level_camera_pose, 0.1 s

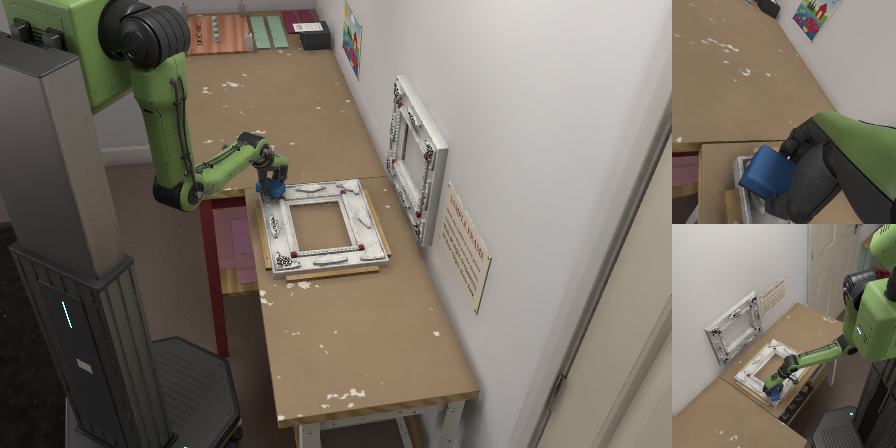R -144 1109 1483, 0 100 0, 49 0 87, 38, tips 16 20 124, 24 73 125, 6 73 125, -11 43 56. Base. Camera 1171, 2 64 77, 100 -3 0
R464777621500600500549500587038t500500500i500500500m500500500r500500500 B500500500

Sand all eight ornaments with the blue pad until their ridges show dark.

R464777621500600500549500587023t506547479i497477493m499476490
